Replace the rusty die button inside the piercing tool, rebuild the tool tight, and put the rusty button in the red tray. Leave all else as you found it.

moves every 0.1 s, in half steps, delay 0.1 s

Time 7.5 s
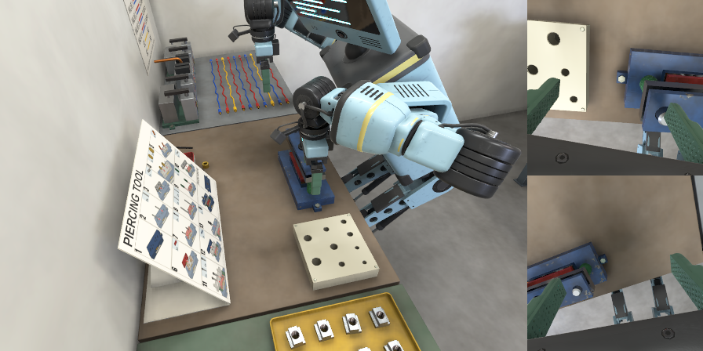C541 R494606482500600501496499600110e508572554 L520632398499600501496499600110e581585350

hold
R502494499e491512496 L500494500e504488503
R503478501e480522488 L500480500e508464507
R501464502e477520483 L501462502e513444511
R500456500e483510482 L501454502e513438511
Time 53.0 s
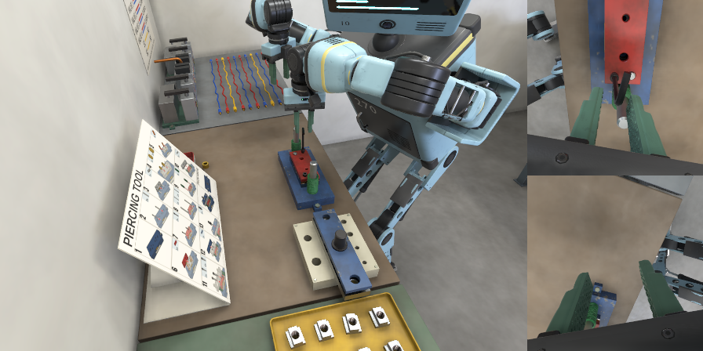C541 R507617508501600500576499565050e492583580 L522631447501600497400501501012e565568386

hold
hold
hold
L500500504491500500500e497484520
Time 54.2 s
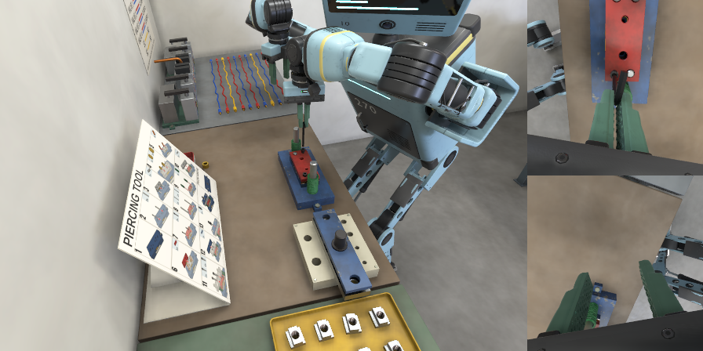C541 R507617508501600500576499565050e492583580 L521625448501599489400501501005e564562391

L502438487500504500500e508500486
L503460469500510500500
L504488450500518500500
L508512427500526500500
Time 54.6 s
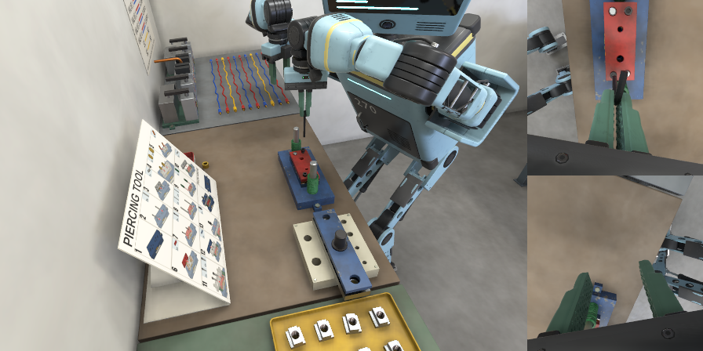C541 R507617508501600500576499565050e492583580 L522616442500599490400501509005e568563385

L508524416500530500500
L509532417499528498500
L507536430497524499500
L505540456498516501500e520524466
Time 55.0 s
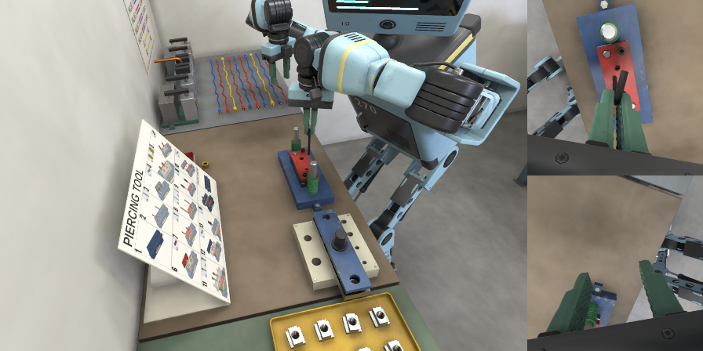C541 R507617508501600500576499565050e492583580 L524623425499599490404502529005e574571372

L503540480500508500500e508518482
L499524494e501512493
L499508498e501504497
hold
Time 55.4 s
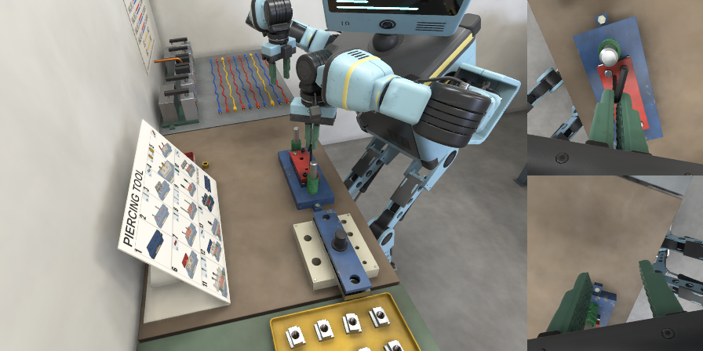C541 R507617508501600500576499565050e492583580 L524628422499599490405502533005e576574370

hold
hold
hold
L490504499498500501500
L482508496
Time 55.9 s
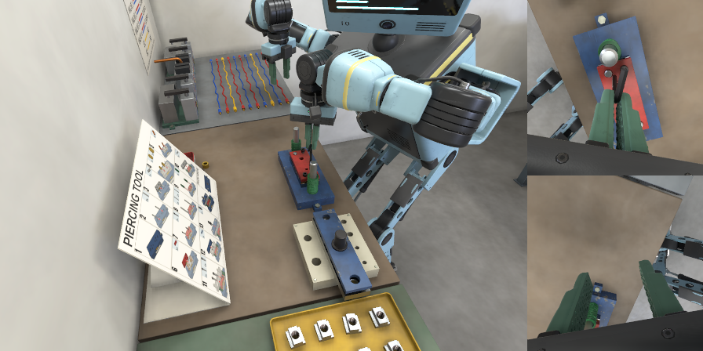C541 R507617508501600500576499565050e492583580 L524628422499599490405502532005e575573370

L477510496498500501500
L479510495496500502500
L486510496
L494510497
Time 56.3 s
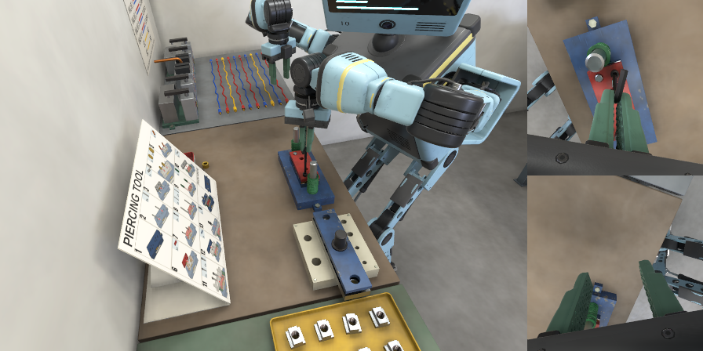C541 R507617508501600500576499565050e492583580 L520631421498599488405502533005e573575371

L498510496
L500512496501500502500
hold
hold
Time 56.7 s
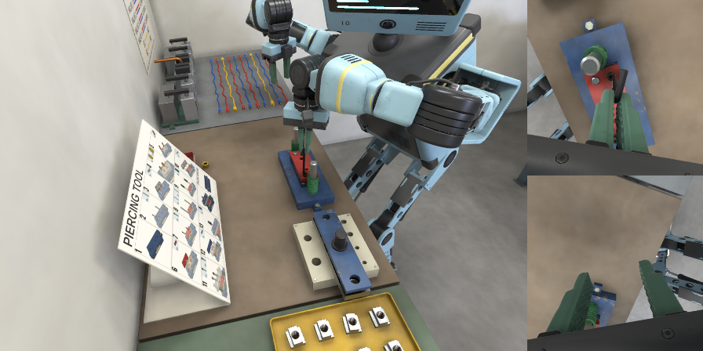C541 R507617508500600500576500565050e492583580 L520631421497599488405501533005e573575371

hold
L503502501
L508494502
L521484509
L530480513
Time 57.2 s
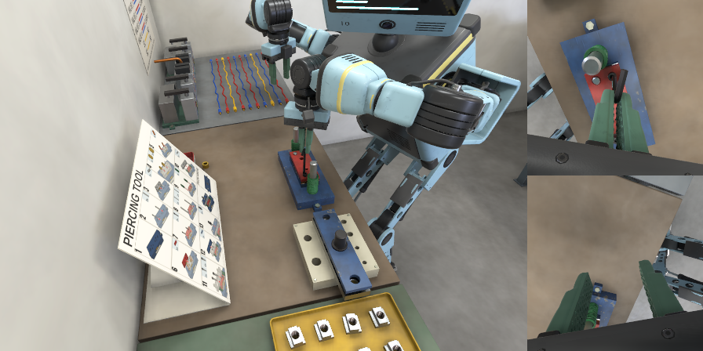C541 R507617508501600500576499565050e492583580 L521630421497599488405501533005e574574370

L522486511
hold
L500500500501500497500
hold
